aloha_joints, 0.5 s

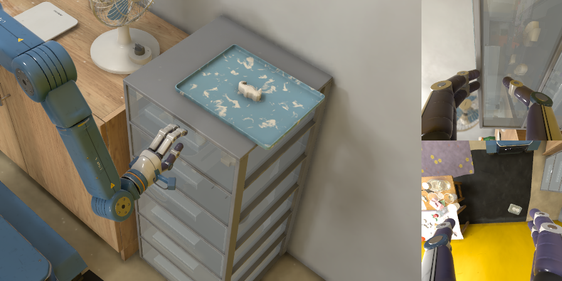R joints 131 0 62 0 -68 -90, 659 -225 204, 0 0 -100, 0 100 0, 126, tips 0 -75 146, 12 74 147, -12 74 147. L joints 102 -4 74 -81 -94 153, 554 427 109, -10 99 0, 0 0 -100, 39, tips 0 28 145, 12 -28 146, -12 -28 146. Torso joints 625. Camera 1181 -237 1125, -42 52 -74, 75 66 4
[1.779, -0.071, 1.296, -1.408, -1.635, 2.678, 0.31, 0.000, 0.028, 0.145, 0.012, -0.028, 0.146, -0.012, -0.028, 0.146, 2.278, 0.000, 1.080, 0.000, -1.186, -1.571, 1.00, 0.000, -0.075, 0.146, 0.012, 0.074, 0.147, -0.012, 0.074, 0.147, 0.625]

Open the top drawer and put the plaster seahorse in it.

[1.781, -0.042, 1.302, -1.437, -1.625, 2.679, 0.19, 0.000, 0.019, 0.145, 0.012, -0.021, 0.146, -0.012, -0.021, 0.146, 2.278, 0.000, 1.080, 0.000, -1.186, -1.571, 1.00, 0.000, -0.075, 0.146, 0.012, 0.074, 0.147, -0.012, 0.074, 0.147, 0.625]
